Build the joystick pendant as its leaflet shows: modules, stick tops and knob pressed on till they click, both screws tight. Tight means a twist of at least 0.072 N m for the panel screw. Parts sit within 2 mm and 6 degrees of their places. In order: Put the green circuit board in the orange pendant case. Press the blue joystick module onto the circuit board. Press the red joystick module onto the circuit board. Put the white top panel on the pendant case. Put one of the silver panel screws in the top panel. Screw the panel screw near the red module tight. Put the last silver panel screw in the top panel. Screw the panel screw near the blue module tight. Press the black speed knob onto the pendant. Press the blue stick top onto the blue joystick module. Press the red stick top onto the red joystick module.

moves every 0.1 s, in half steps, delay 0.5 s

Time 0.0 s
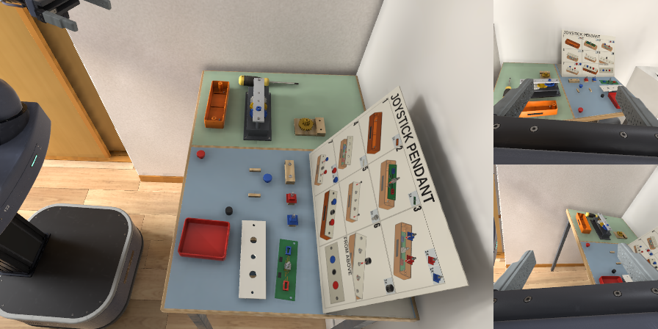C556 R401602304537532587588460477110e324535279 L412602424593513465466491407110e319534413

hold
B504498500
B513494501
R502500499 L502500499 B526488503
B539482504
B548477504
B555474505
B558473505
B558473505
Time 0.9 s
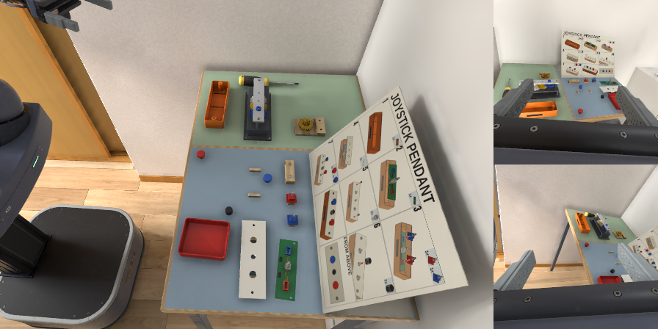C556 R405602302537532587588459477110e329535276 L416601422593513465466491406110e324534411

B553475505
B546478505
B537482504
B523489502
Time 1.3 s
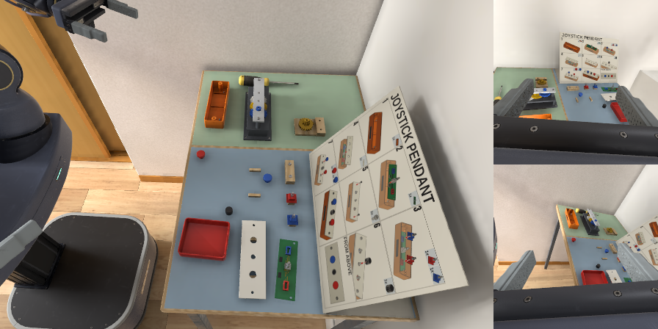C556 R427602291536532588589459478110e351535265 L436601411593513466467491406110e344534399

B512495501
hold
hold
hold
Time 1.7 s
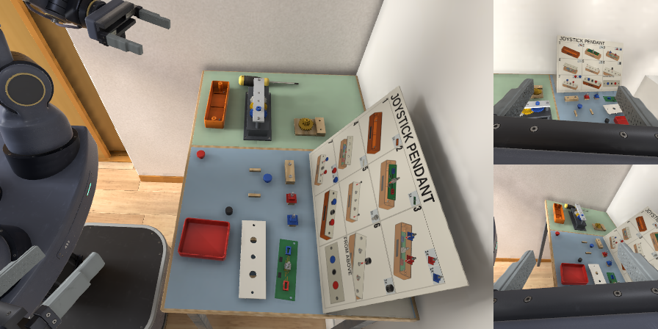C556 R448603282534532588589460480110e370535255 L455602402594513467468491406110e362534390

hold
hold
hold
hold
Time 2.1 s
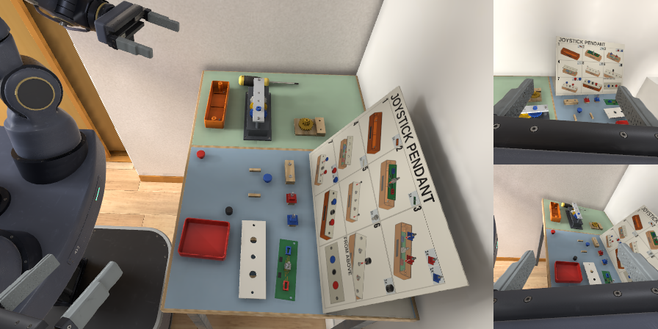C556 R449602281534532588589459480110e373535254 L457602402594513468469491405110e365534388

L500500500
L505502502501500502500
L513508506501500504500
L523514510503500507500
L536520514504502511500
L545526517505502513500
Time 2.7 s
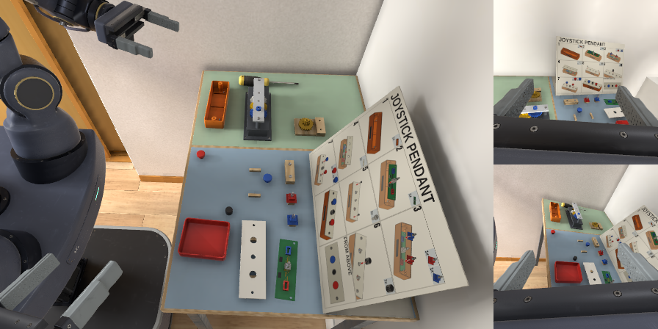C556 R450602281534532588589460480110e374535254 L457602402594513468469491406110e365534388

L558530516506502515500
L570534513507502519500
L582538506508502520500
L592542500510500520500
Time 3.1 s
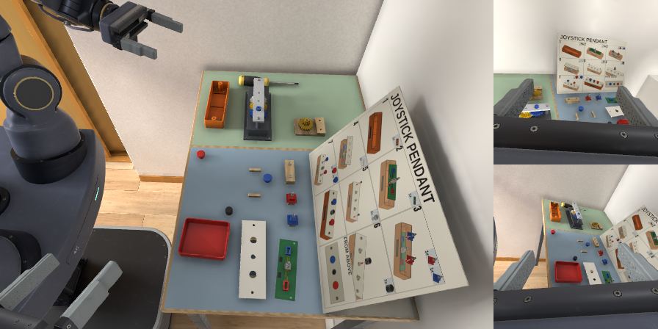C556 R450602281534532588589460480110e373535254 L461604403593517468469491405110e368533392

L601542490510500520500
L613544475510500520500
L619544457510500520500e599524538
L620544438510500520500e608528524
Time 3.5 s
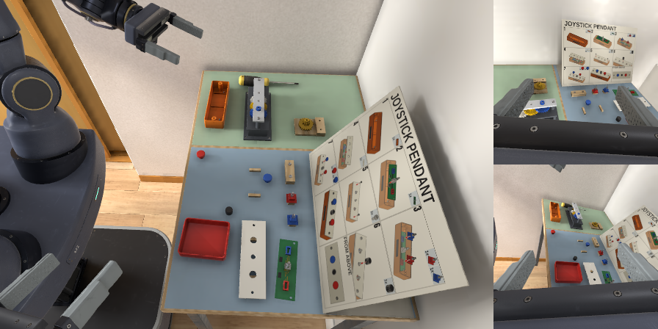C556 R450602281534532588589460480110e373535254 L474610406590529467468491406110e378535403

L617544420509500518500e611534510
L613544400509498518500e616540499
L605544384507496519500e617544486
L588542369508496520500e616546472
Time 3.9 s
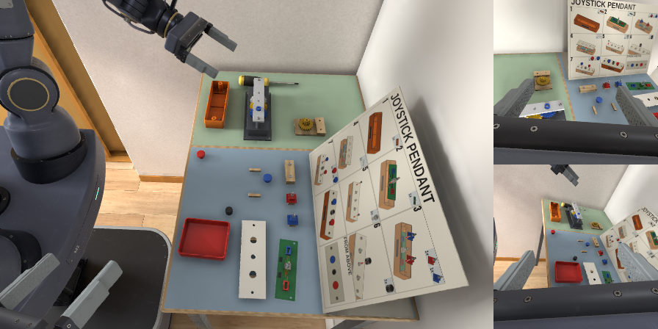C556 R450602281535532588589460480110e373535254 L496620403584544468468493405110e395539413

L570544361506496521500e608548457
L554546354506494521500e605552444
L534548358507492523500e595552435
L516550360507492523500e585554426
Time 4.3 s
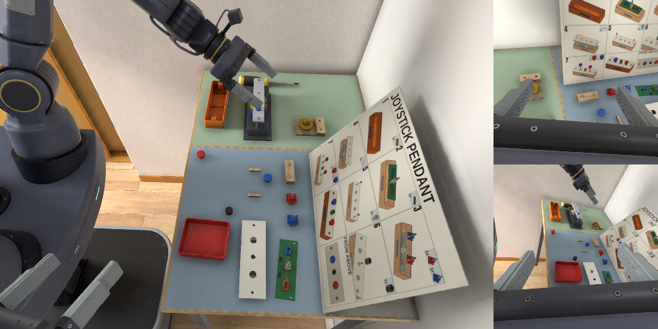C556 R450602281535532588589460480110e373535254 L520629386578556472469494405110e419547413

L500552363508492525500e574554421
L484552371508492525500e564556421
L471548383508494525500e552552424
L461548397509494522500e540548426
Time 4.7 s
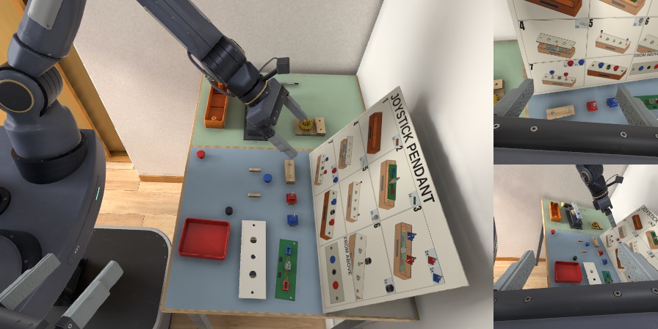C556 R450602281535532588589460480110e373535254 L534639357569569477474494404110e440557403

L457542414508494520500e531544432
L455540423508496520500e525542438
L458534437507496519500e518536448
L464526452506498515500e513530456
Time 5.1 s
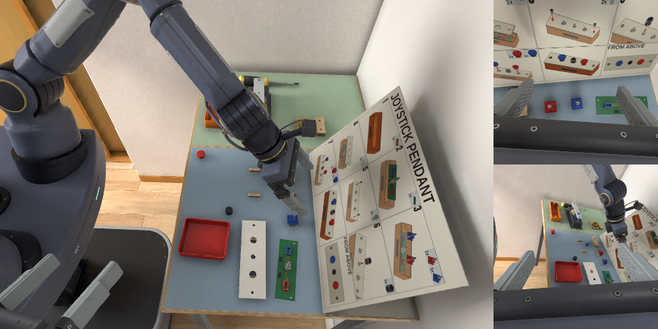C556 R450602281535532588589460480110e373535254 L534650330556581484480495402110e453568387

L469520465504498511500e508524467
L479512478503498507500e505516479
L487504490
hold
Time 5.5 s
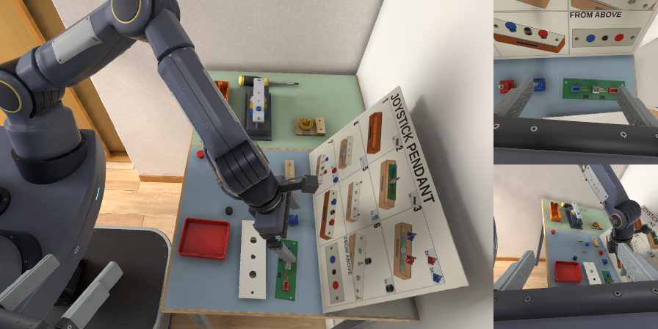C556 R450602281534532588589460480110e373535254 L525659312543590491484498401110e459576375

hold
hold
hold
hold
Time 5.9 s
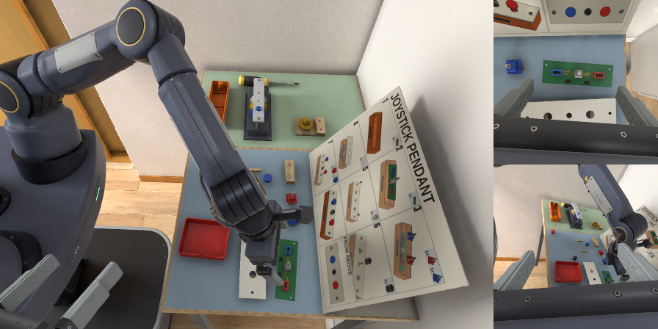C556 R450602281534532588589460480110e373535254 L520663305537593495486500401110e460579370

L497498503
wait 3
L501502502500500500460
L503508501500500500460
L504516500500500500460
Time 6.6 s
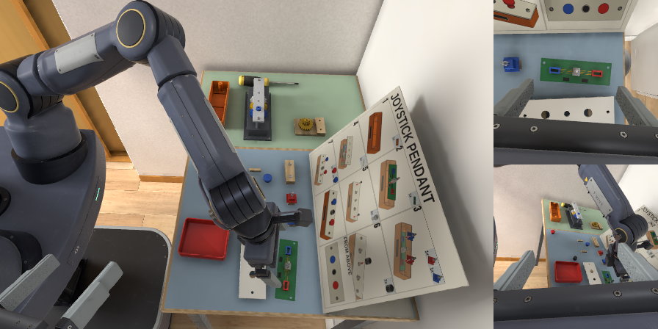C556 R450602281534532588589460480110e373535254 L520663305537593495486500401110e460579370

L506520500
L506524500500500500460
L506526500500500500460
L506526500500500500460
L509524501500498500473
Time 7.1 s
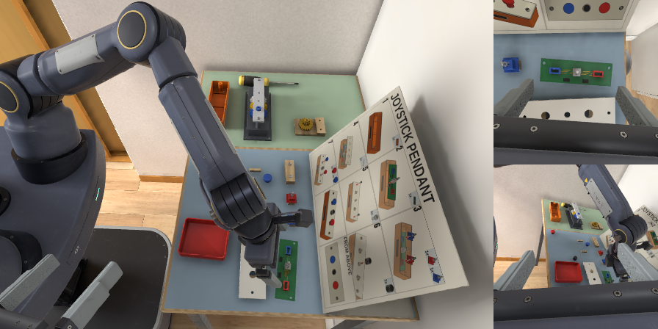C556 R450602281534532588589460480110e373535254 L521665305537593495486500401100e460581370

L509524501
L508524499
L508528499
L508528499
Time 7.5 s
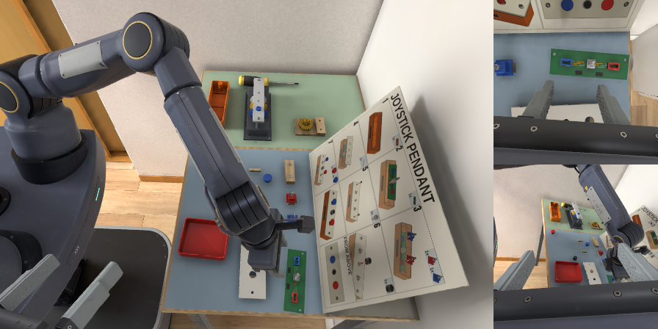C556 R450602281534532588589460480110e373535254 L522670305536593495486500401043e462584368

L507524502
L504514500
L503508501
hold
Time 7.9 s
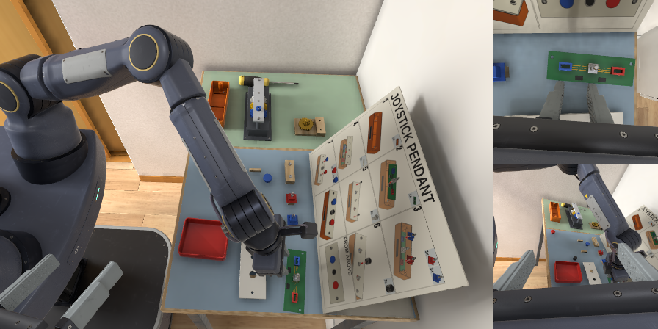C556 R450602281534532588589460480110e373535254 L524676304536593495487500401030e463589366

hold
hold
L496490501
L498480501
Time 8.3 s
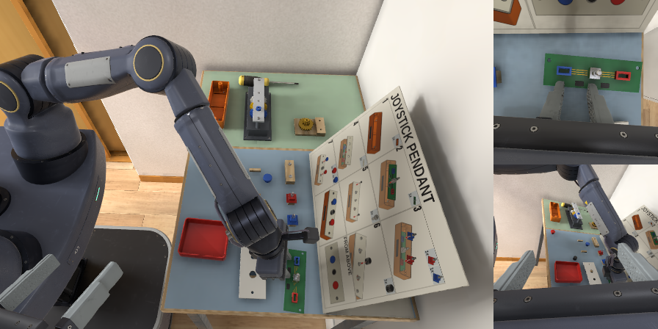C556 R450602281534532588589460480110e373535254 L526680304536593495487500401030e464592365

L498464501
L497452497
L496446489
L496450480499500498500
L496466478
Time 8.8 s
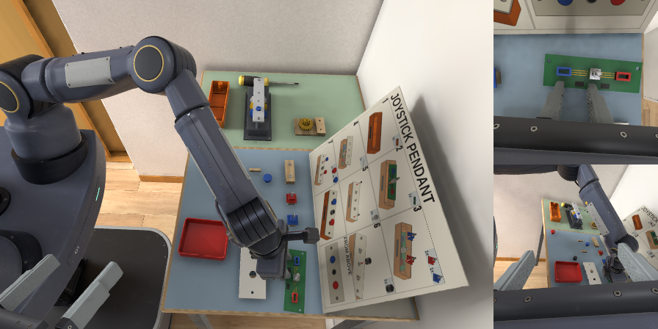C556 R450602281534532588589460480110e373535254 L526678304536593495487500401030e463591365

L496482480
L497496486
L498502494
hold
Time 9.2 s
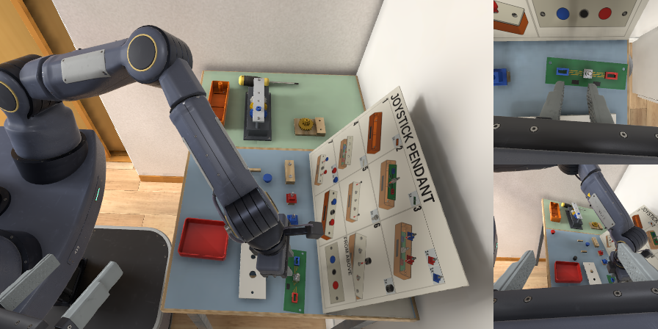C556 R450602281534532588589460480110e373535254 L526669302537593495487500401030e462586365

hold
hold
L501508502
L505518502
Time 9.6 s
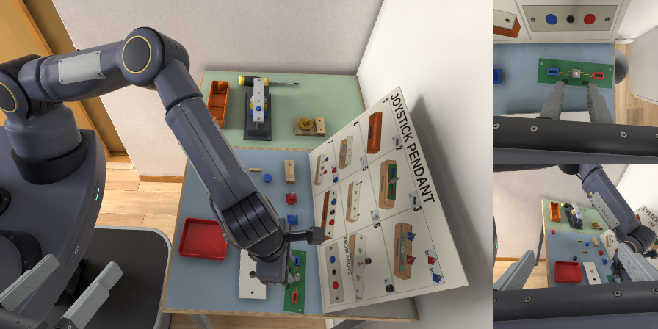C556 R450602281534532588589460480110e373535254 L525667299537593495487500401030e461587363

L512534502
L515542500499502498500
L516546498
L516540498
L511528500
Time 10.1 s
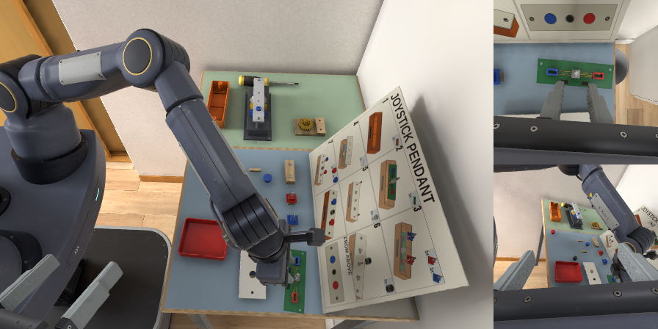C556 R450602281534532588589460480110e373535254 L526669299537593495487500401030e462588362

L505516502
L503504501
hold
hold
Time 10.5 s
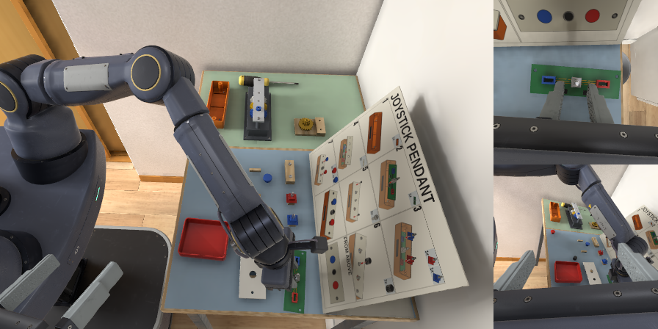C556 R450602281534532588589460480110e373535254 L529678298537593495486500401030e463595360

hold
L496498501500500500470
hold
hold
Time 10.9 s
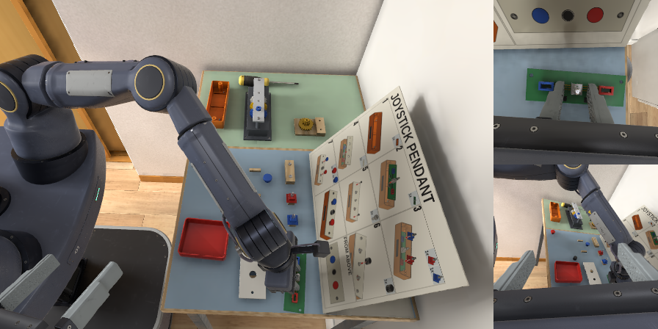C556 R450602281534532588589460480110e373535254 L530680298538593495486500401030e464597359

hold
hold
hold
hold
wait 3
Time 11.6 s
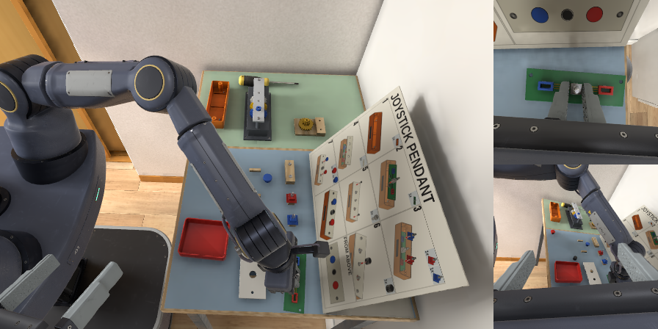C556 R450602281534532588589460480110e373535254 L530680298537593495486500401013e464597359

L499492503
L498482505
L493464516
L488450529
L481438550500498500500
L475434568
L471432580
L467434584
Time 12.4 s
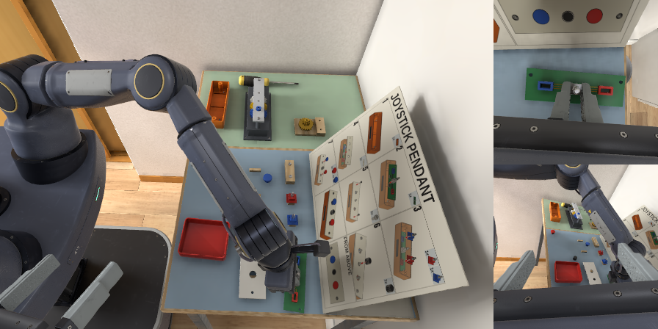C556 R450602281534532588589460480110e373535254 L530678298537593495486500401013e464594361

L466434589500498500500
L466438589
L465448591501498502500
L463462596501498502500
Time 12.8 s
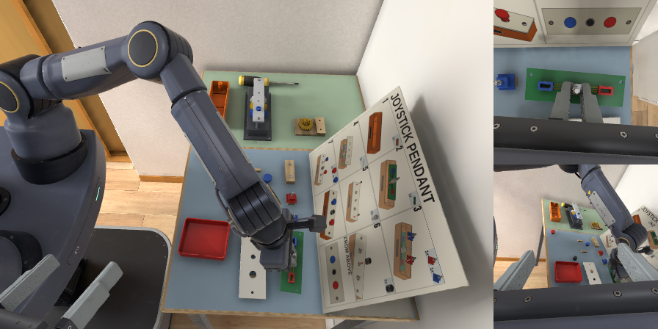C556 R450602281534532588589460480110e373535254 L526666309538592495487500401013e461581374

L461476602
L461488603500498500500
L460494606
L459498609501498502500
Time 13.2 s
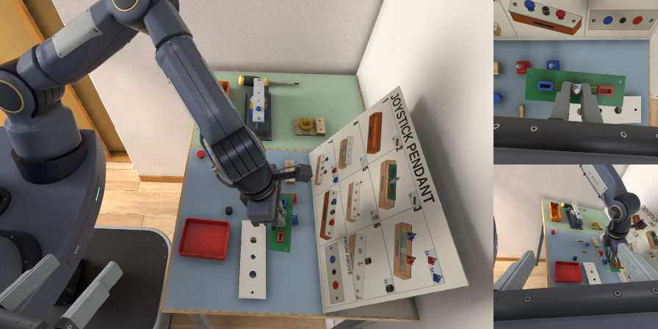C556 R450602281534532588589460480110e373535254 L520653327538592495487500401013e453568390

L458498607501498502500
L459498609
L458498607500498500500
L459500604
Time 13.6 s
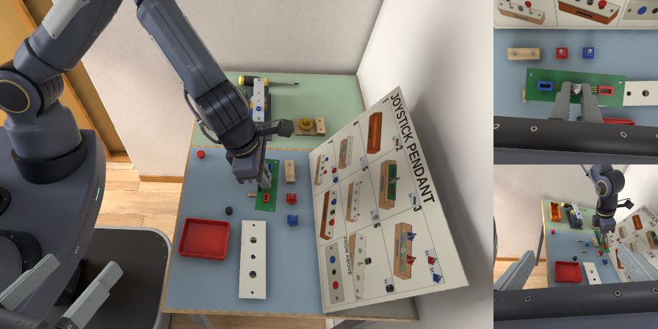C556 R450602281534532588589460480110e373535254 L512649347538592496489500401013e442560405

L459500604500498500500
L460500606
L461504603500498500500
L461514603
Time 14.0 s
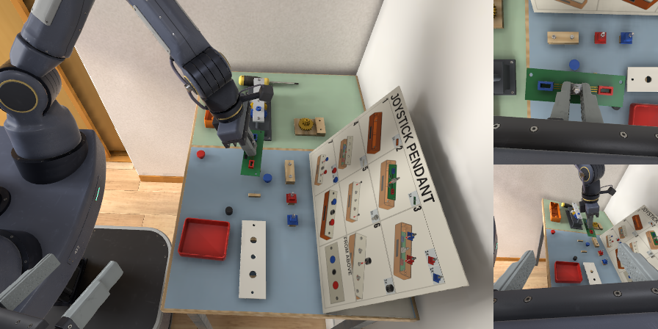C556 R450602281534532588589460480110e373535254 L504649369538592496490500401013e428555417

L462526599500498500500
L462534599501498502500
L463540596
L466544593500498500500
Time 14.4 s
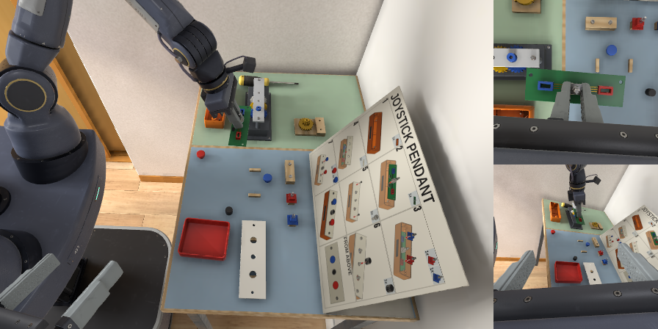C556 R450602281534532588589460480110e373535254 L496649390538592497491500400013e414551424

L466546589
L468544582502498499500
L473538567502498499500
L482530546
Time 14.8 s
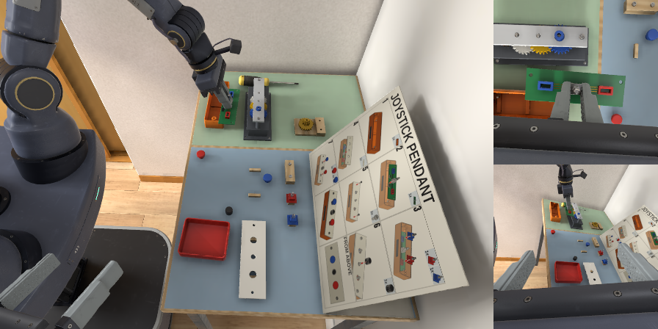C556 R450602281534532588589460480110e373535254 L488655411538593497492500400013e406552430

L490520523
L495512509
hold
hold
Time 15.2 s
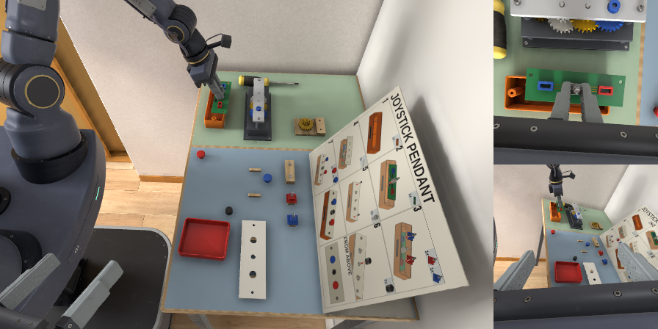C556 R450602282534532588589460480110e373535254 L481664428538593498493500400013e403557436

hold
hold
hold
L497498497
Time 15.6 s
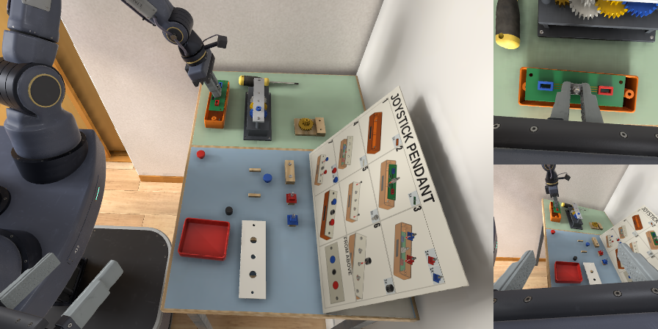C556 R450602282534532588589460480110e373535254 L480669433538592498493500400013e403559438

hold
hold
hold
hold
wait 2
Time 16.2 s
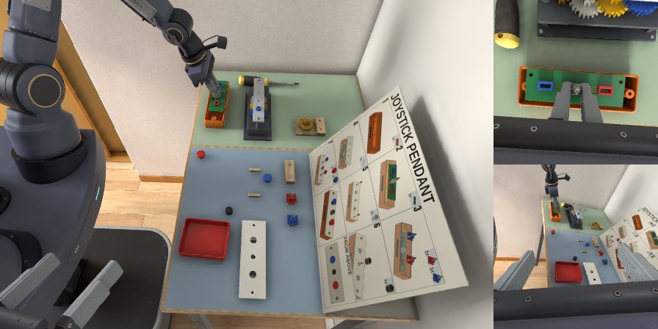C556 R450602282534532588589460480110e373535254 L479668433538593498493500400013e403558438

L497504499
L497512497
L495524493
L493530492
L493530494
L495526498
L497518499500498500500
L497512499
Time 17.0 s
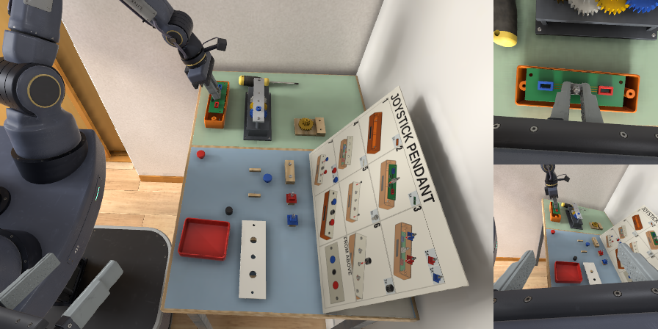C556 R450602281534532588589460480110e373535254 L479671432538593498494500400013e404559438

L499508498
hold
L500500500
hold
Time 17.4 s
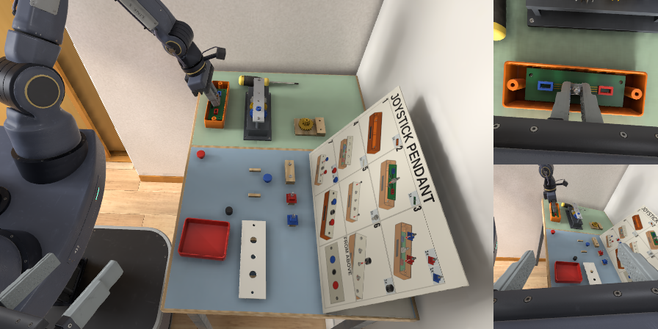C556 R450602282534532588589460480110e373535254 L478677432538593498494500400013e408561439

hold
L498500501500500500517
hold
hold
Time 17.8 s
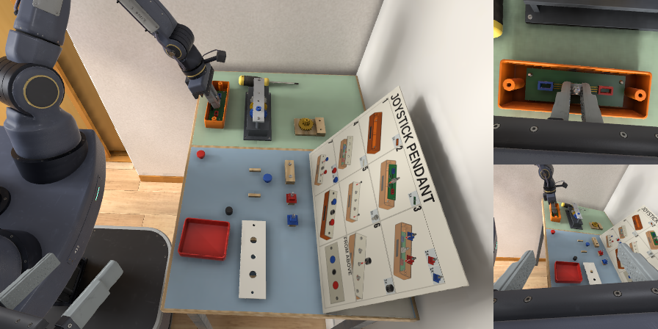C556 R450602281534532588589460480110e373535254 L479678431538593498494500400013e409562439

hold
hold
hold
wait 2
L499492498
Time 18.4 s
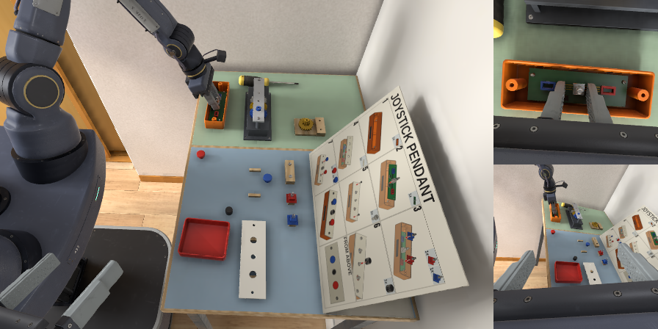C556 R450602282534532588589460480110e373535254 L478678432538593498494500400030e409562439

L499482498
L499462498
L500448496
L506440483
L514442464
L526450440
L538460421
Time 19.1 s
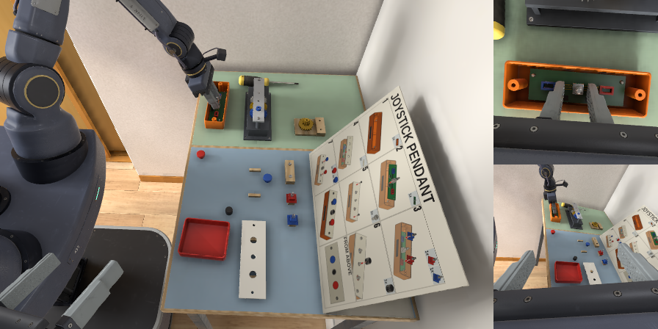C556 R450602282534532588589460480110e373535254 L479675431538593498494500400030e407560438

L544472410
L544478405500498500500
L545482401
L547488400
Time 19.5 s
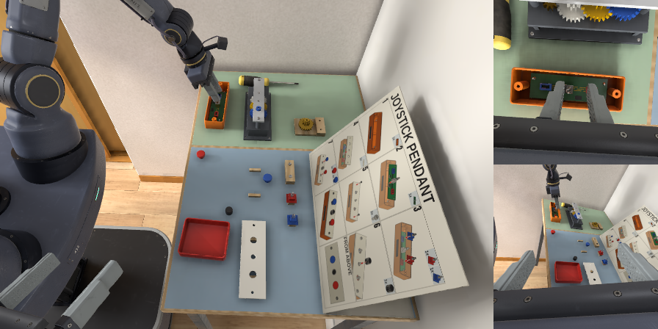C556 R450602282534532588589460480110e373535254 L482663425538593498494500400030e404554434

L548494397
L548496397498498501500
L547496400
L546498398
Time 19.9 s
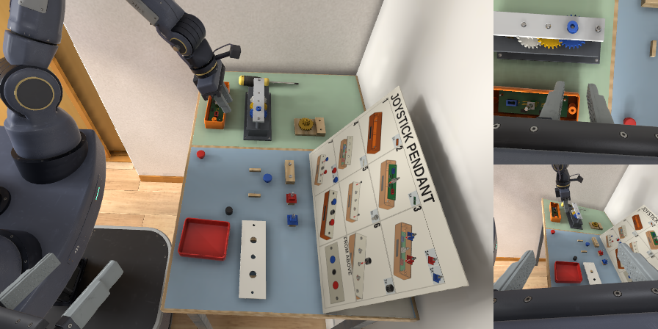C556 R450602281534532588589460480110e373535254 L491659406538593499495500400030e414553427

L546498398
L547498400
L547500400500498500500
L546502398
